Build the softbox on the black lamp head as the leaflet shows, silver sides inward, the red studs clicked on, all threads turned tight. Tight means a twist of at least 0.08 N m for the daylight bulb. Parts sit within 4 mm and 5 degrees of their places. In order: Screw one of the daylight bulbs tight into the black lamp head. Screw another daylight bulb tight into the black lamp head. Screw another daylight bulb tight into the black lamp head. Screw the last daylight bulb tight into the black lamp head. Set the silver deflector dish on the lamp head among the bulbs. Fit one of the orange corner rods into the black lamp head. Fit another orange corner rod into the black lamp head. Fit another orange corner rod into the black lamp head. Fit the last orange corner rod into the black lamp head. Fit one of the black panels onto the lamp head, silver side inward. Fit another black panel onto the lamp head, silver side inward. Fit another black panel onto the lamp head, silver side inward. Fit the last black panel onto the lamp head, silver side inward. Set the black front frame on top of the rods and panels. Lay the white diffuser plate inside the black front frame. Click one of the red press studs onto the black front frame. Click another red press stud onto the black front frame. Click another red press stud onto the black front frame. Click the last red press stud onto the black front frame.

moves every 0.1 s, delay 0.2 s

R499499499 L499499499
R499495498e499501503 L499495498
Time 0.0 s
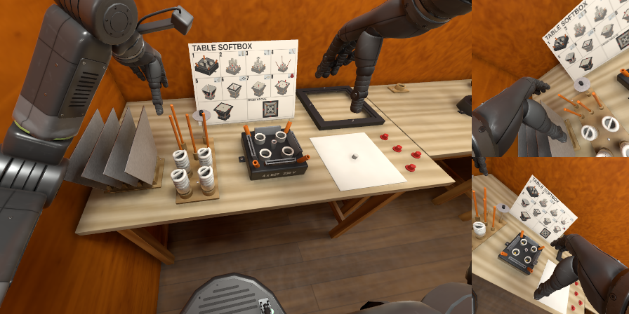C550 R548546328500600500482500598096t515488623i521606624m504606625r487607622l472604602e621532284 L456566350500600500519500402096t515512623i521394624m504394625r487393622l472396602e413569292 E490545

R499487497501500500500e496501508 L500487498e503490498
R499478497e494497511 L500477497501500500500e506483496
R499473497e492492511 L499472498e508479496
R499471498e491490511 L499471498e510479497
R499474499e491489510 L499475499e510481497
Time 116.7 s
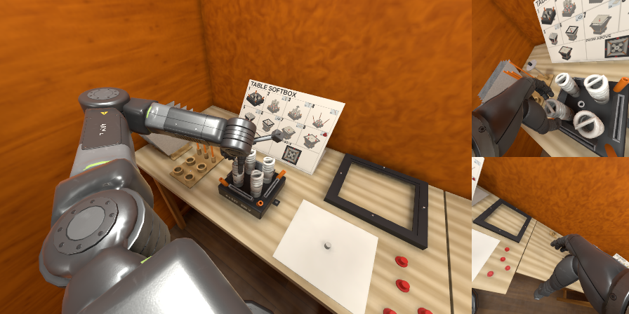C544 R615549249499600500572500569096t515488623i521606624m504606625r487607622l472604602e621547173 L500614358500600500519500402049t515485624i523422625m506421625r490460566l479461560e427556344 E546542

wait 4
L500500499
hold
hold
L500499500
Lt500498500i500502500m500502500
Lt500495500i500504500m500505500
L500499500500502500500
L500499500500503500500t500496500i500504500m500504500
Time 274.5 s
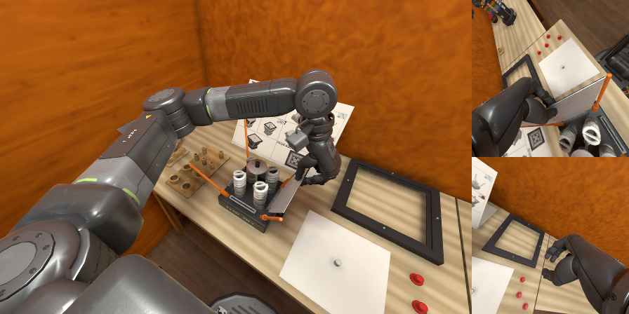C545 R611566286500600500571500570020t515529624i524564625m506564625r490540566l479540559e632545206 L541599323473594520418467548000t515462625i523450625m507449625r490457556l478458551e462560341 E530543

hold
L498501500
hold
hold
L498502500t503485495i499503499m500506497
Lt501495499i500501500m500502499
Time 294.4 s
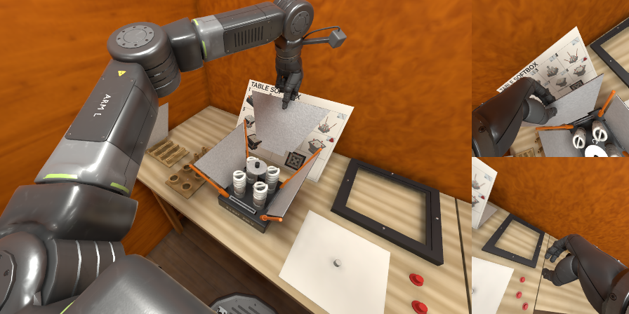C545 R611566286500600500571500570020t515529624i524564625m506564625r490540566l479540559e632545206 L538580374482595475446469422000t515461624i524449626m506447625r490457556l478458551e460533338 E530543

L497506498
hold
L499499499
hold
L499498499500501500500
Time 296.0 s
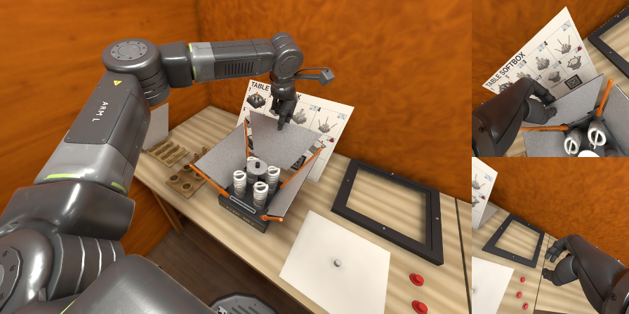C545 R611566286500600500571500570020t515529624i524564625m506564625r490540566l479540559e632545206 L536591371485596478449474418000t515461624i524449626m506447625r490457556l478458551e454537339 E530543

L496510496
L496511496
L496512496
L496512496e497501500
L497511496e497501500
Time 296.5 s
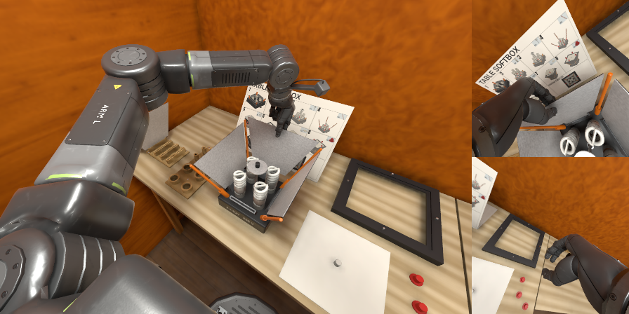C545 R611566286500600500571500570020t515529624i524564625m506564625r490540566l479540559e632545206 L534597369485596478449473418000t515461624i524449626m506447625r490457556l478458551e452539340 E530543

L497508496
hold
hold
hold
L499501500t503487495i498507497m499506497
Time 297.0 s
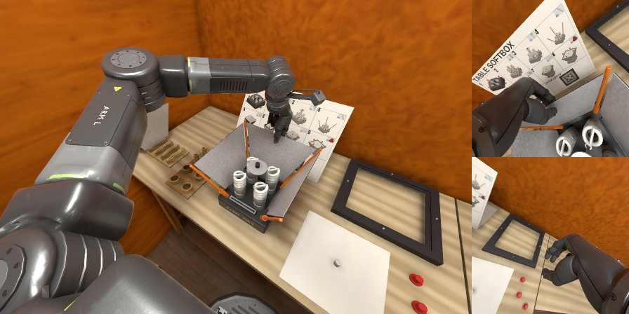C545 R611567286500600500571500570020t515529624i524564625m506564625r490540566l479540559e632545206 L534601368485596478449474418000t515461624i524449626m506448625r490457556l478458551e451540340 E530543

Lt501496499i499502499m500502499
Lt500501500i500499500m500499500
Lt500501500i500499500m500499500
Lt500502500i500498500m500498500
Lt500502500i500498500m500498500
Lt500506500i500493500m500493500r500501501l500501501
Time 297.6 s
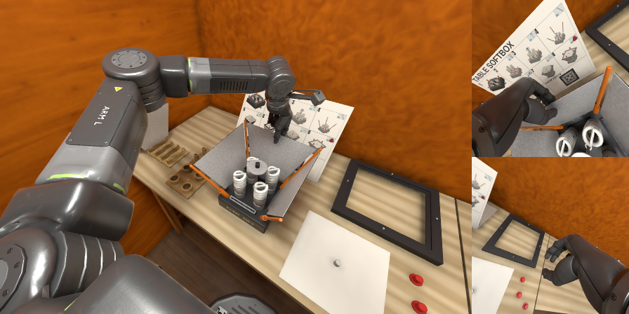C545 R611567286500600500571500570020t515529624i524564625m506564625r490540566l479540559e632545206 L534601368485596478449473418002t515463624i524447626m506446625r490457556l478458551e451540340 E530543

L499499499t500508500i500489500m500491500r500501502l500500503
Lt500506500m500492500r500502506l500501504
Lr500501504l501503504
Lr500501507l501502505
L500494501t500501500m500499500r500501505
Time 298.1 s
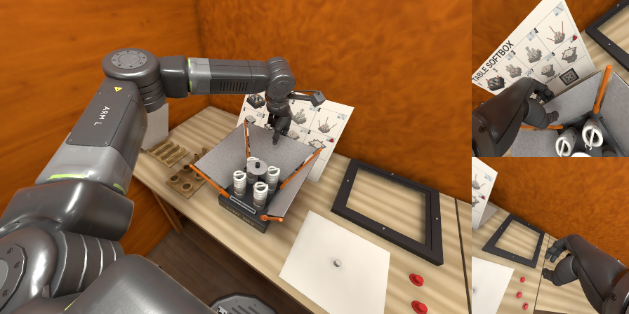C545 R611566286500600500571500570020t515529624i524564625m506564625r490540566l479540559e632545206 L534601368485596478449473418020t515471624i524436626m506436625r490459561l478460555e451540340 E530543

L502486503m500499500
L504476506l501500502
L505469508501499500500r500500501
L500461512501496500500
L492454517501493499500
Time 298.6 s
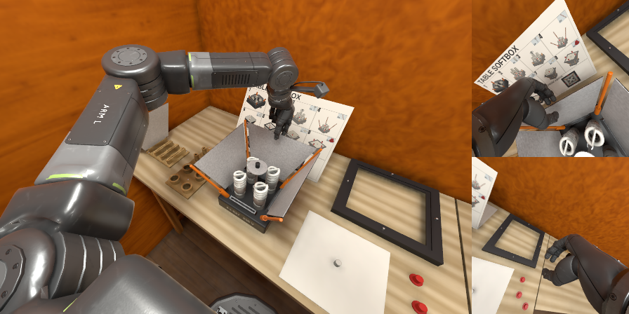C545 R611566286500600500571500570020t515529624i524564625m506564625r490540566l479540559e632545206 L535594370485596478449474418021t515471624i524435626m507435625r490460566l479461560e453537339 E530543

L478454522502489499500e491481494
L462459525503485499500e479481493
L449468526503482499500e469486493
L442476525503482499500
L438484524503483499500
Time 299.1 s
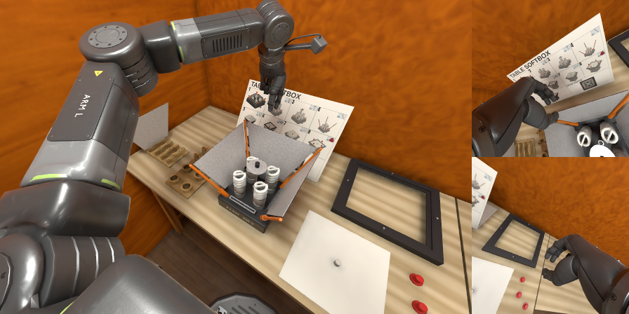C545 R611566286500600500571500570020t515529624i524564625m506564625r490540566l479540559e632545206 L523573381491597479467478408021t515471624i524435626m507435625r490460566l479461560e446529337 E530543

L437489523503484499500
L437493521502484499500e462504491
L437496520502485500500e465504490
L437500519502486500500e466506489
L436503518503487500500
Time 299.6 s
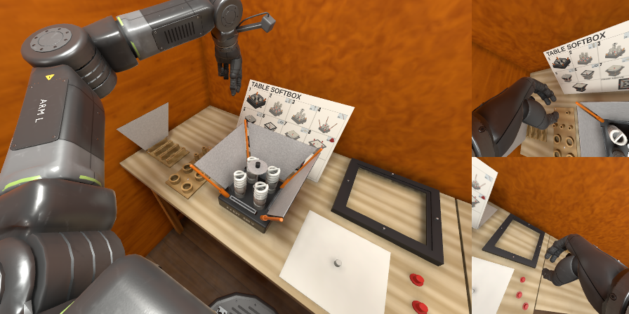C545 R611566286500600500571500570020t515529624i524564625m506564625r490540566l479540559e632545206 L492568393498598482494482402021t515471624i524435626m507435625r490460566l479461560e427530332 E530543

L436506517503489501500
L437509516502490501500
L437511516502490501500
L437513515502489500500e475512488
L438515515502489500500e477511487
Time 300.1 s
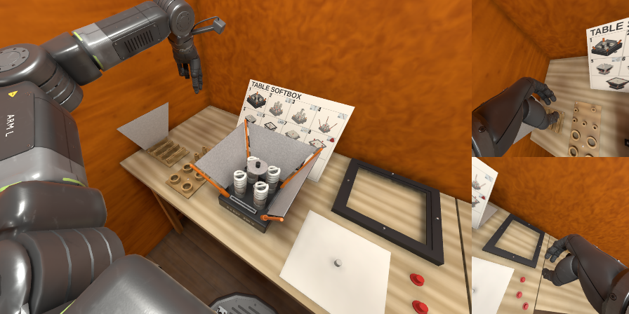C545 R611566286500600500571500570020t515529624i524564625m506564625r490540566l479540559e633545206 L460572402501599486514486402021t515471624i524435626m507435625r490460566l479461560e412537327 E530543

L439516514502487501500
L439519514503486501500
L440521514503484501500
L442524513503481501500
L443527512504478502500
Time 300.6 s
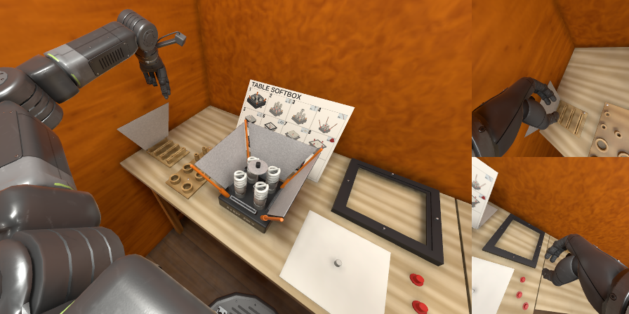C545 R611566286500600500571500570020t515529624i524564625m506564625r490540566l479540559e633545206 L430582410504599490536489407021t515471624i524435626m507435625r490460566l479461560e402543321 E530543

L449528511505475503500e498506499
L457529509505472504500
L471526506504473504500
L484523502503476503500
L494521501503483502500
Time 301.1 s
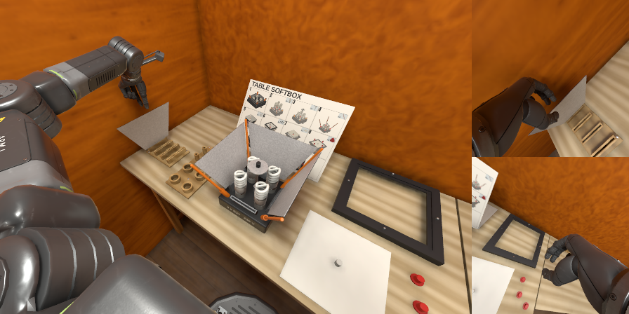C545 R611566286500600500571500570020t515529624i524564625m506564625r490540566l479540559e633545206 L405597415501600498575498433021t515471624i524435626m507435625r490460566l479461560e403547322 E530543

L499522500
L500522499500498501500
L501519499
L501512499
L501505499
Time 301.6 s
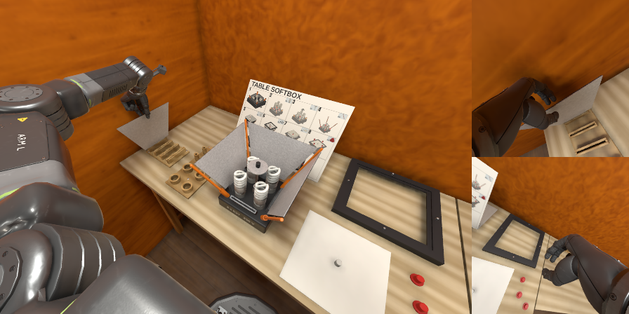C545 R611566286500600500571500570020t515529624i524564625m506564625r490540566l479540559e633545206 L404608416500600500582500442021t515471624i524435626m507435625r490460566l479461560e405550324 E530543

hold
L501498498
hold
hold
hold
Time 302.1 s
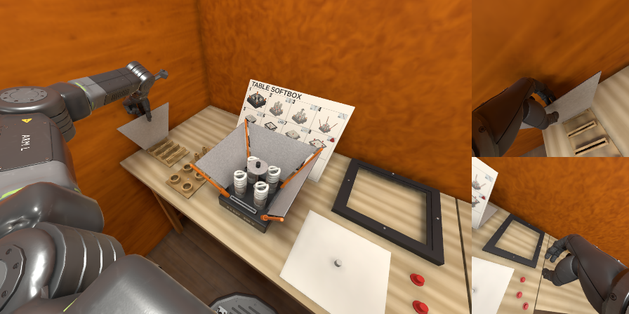C545 R611566286500600500571500570020t515529624i524564625m506564625r490540566l479540559e633545206 L404609416500600500581500442021t515471624i524435626m507435625r490460566l479461560e405550324 E530543

hold
L501498499
L502498499
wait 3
Lt500495500i499506500m500505500
hold
Li500507500m500505500
Lt500496500i500507500m500505500
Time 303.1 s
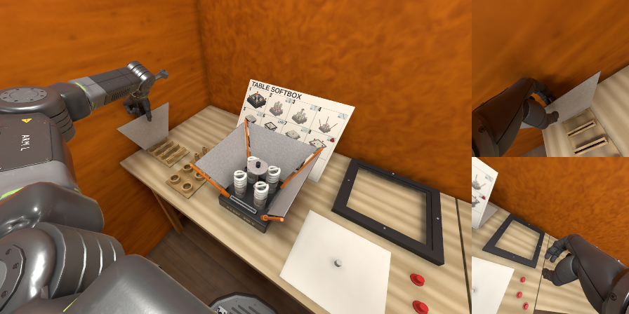C545 R611566286500600500571500570020t515529624i524564625m506564625r490540566l479540559e633545206 L404609416500600500581500442013t515467624i523440626m507439625r490460566l479461560e405550324 E530543

Lt500496500i500506500m500505500
Lt500496500i500507499m500505500
Lt500496500m500506500
Lt500496500m500506500
Lt500496499m500501499l500500499
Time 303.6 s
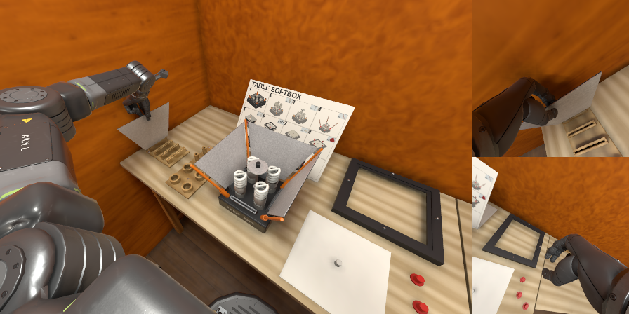C545 R611566286500600500571500570020t515529624i524564625m506564625r490540566l479540559e633545206 L404609416500600500581500442001t515463625i524448626m507447626r490460566l479461560e405550324 E530543

Lt501490496i498506498m499502497r500500497l500500498
Lt502484493i497509496m499505495l501500497
Lm499506496r500500497
L501492499t501485494i497510496m500506497r500500497l501499497
L501483499m500506498r500500497
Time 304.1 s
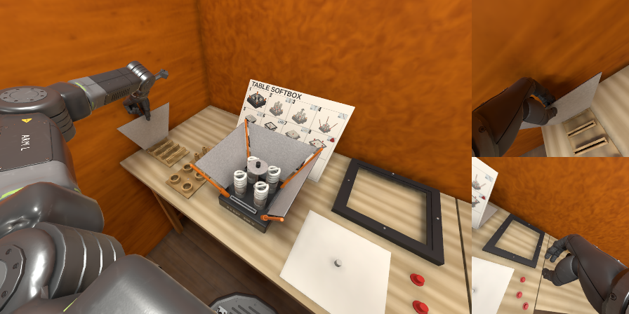C545 R611566286500600500571500570020t515529624i524564625m506564625r490540566l479540559e633545206 L404609416500600500581500442000t515461623i524448625m506448624r490460563l479461557e405550324 E530543

L501474498500502500500l500500498
L501469498500507500500r500500497l500500498
L502466496500516499500e487491488
L504465492499528499500r500499497l500499498
L508464485498537498500
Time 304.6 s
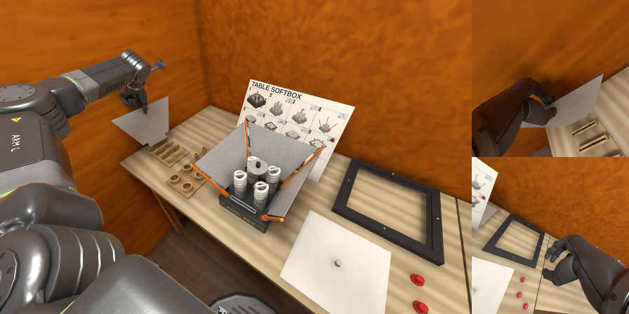C545 R611566286500600500571500570020t515529624i524564625m506564625r490540566l479540559e633545205 L405596415501600499572499431000t515461623i523449625m507448625r490460559l479460554e402547322 E530543

L512464479497541498500
L516465473497542499500t502485495r500499498l500499498
L521467468498543499500
L524469462498542500500
L527470457497542500500r500498499l500499500
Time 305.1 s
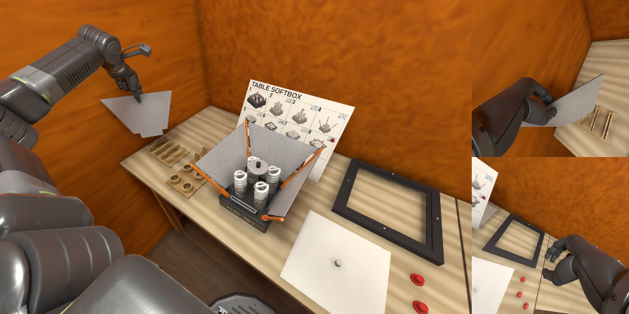C545 R611566286500600500571500570020t515529624i524564625m506564625r490540566l479540559e633545206 L411581405501600495517495402000t515461624i523449625m507448625r490459556l478459551e391550311 E530543

L530471454496542501500
L533472452496543501500
L535474450496543501500
L536475450497543501500
L537476450497543502500
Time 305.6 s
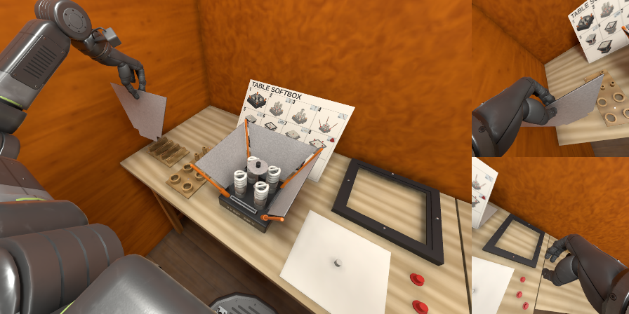C545 R611566286500600500571500570020t515529624i524564625m506564625r490540566l479540559e633545206 L426567382494600492448491415000t515461624i523449625m507447625r490457556l478458551e387553305 E530543

L538477451497542502500
L540478452497542503500
L542479452497543503500e511482511
L544480452498543503500e512480513
L545482453498542503500e514476513
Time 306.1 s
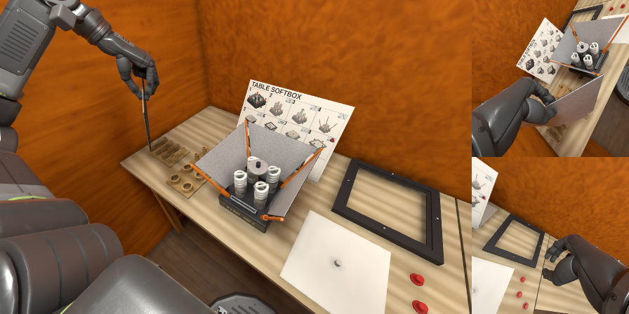C545 R611566286500600500571500570020t515529624i524564625m506564625r490540566l479540559e633545206 L444556359486599497405485473000t515461624i523449625m507447625r490457556l478458551e389549308 E530543

L545486453499543503500e518476516
L544489454499543503500
L542494455500542503500
L540500456500542503500
L538507457500542503500
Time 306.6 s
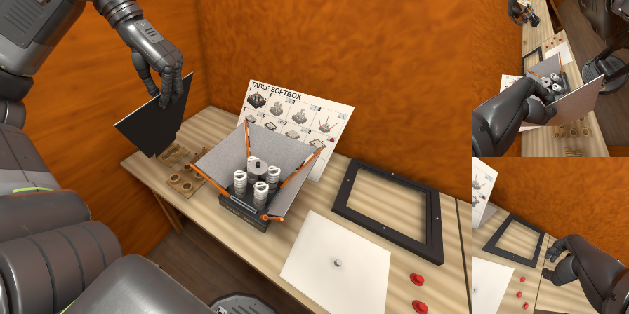C545 R611566286500600500571500570020t515529624i524564625m506564625r490540566l479540559e633545206 L465550337483598510412480543000t515461624i523449625m507447625r490457556l478458551e397538315 E530543

L536514458501542503500
L533521460501542502500e528485517
L530527463501543502500e529487517
L526531469501542501500e530491517
L523534476502542501500e532496518
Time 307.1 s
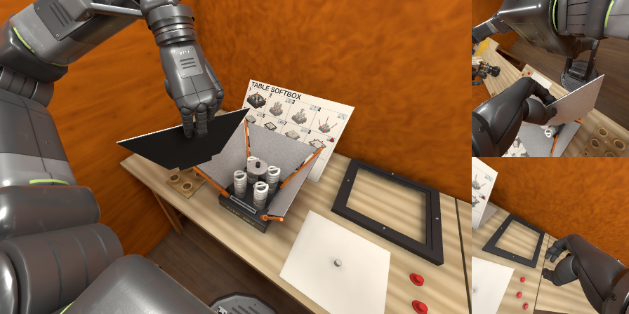C545 R611566286500600500571500570020t515529624i524564625m506564625r490540566l479540559e632545206 L482558317491597523464475590000t515461624i523449625m507447625r490457556l478458551e410531324 E530543

L519536483502542500500t503484494e532501518
L516536490502542500500e531504517
L512534496502539499500e526509515
L509532501502536499500e520509512
L506526504502528499500
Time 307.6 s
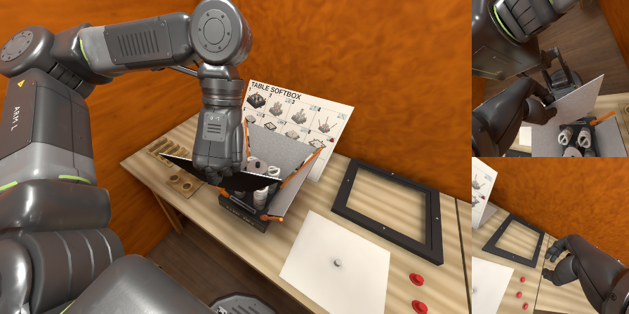C545 R611566286500600500571500570020t515529624i524564625m506564625r490540566l479540559e632545206 L492575310509596527532471590000t515461624i523449625m507447625r490457556l478458551e425531332 E530543

L503519505501517499500
L501512503500507499500
hold
L499501500500500500500
hold
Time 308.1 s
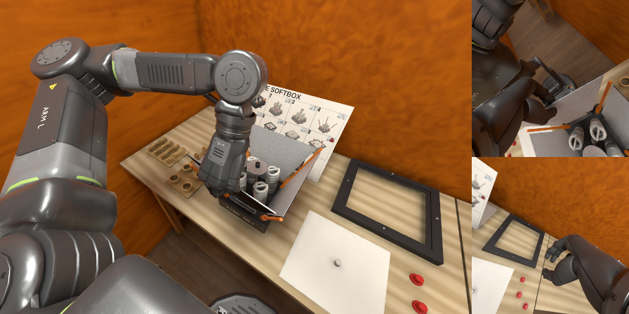C545 R611566286500600500571500570020t515529624i524564625m506564625r490540566l479540559e632545206 L494585311518595525555469578000t515461624i523449625m507447625r490457556l478458551e429535335 E530543

hold
hold
hold
hold
L499499500
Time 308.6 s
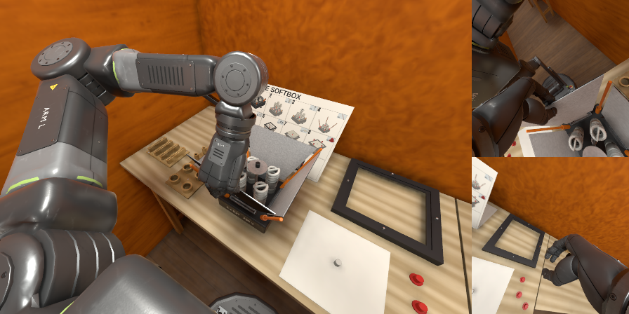C545 R611566286500600500571500570020t515529624i524564625m506564625r490540566l479540559e632545206 L494585311518595525555470578000t515461624i523449625m507447625r490457556l478458551e429535335 E530543

hold
hold
L500504502499498500500
L500509504497496500500
L500512505496496500500
L501512504497497500500
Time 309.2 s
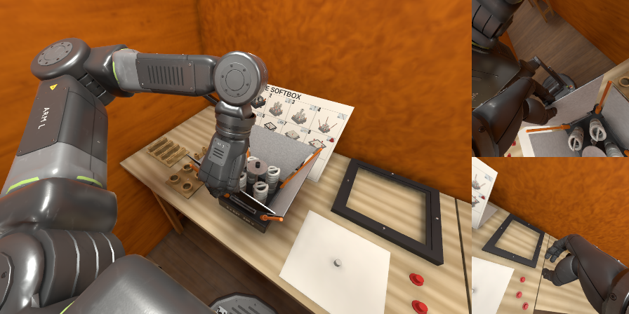C545 R611566286500600500571500570020t515529624i524564625m506564625r490540566l479540559e632545206 L494586312517595524554470579000t515461624i523449625m507447625r490457556l478458551e429536335 E530543

L502511503
L502510503
L501509502
L501510502
L502510502
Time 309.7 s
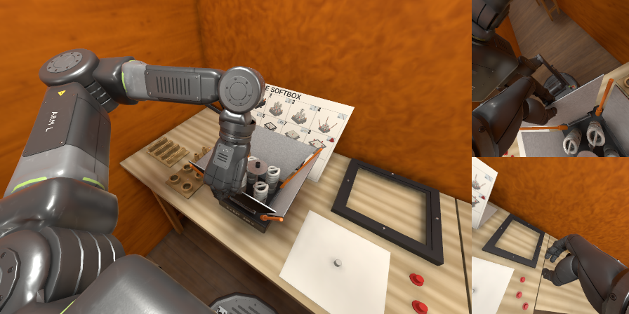C545 R611566286500600500571500570020t515529624i524564625m506564625r490540566l479540559e632545206 L495592314516596521551473582000t515461624i523449625m507447625r490457556l478458551e429540336 E530543

L502510503
L502512504
L502513504
L502511503e503502501
L502508502
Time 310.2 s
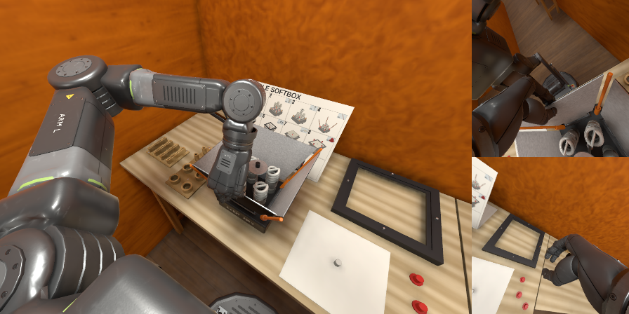C545 R611566286500600500571500570020t515529624i524564625m506564625r490540566l479540559e632545206 L496598316516596522551473582000t515461624i523449625m507447625r490457556l478458551e430543337 E530543

hold
Lm499505498
hold
hold
L500502501t501492497i499505498m500503498
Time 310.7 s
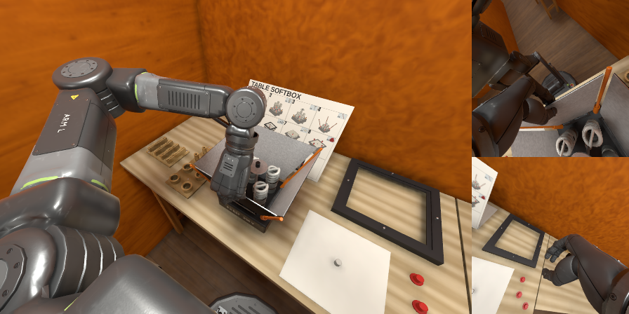C545 R611566286500600500571500570020t515529624i524564625m506564625r490540566l479540559e632545206 L497600316516596522551473582000t515461624i523449625m506447625r490457556l478458551e431543337 E530543

Lt500501500i500501500m501500500
Li500499500m500499500
Lt500501500i500498500m500498500
Lt500502500i500497500m500498500
Lt500503500i500497500m500497500
Lt500509500i500489500m500491500r500502504l501502502
L499499499t500507500l500501503
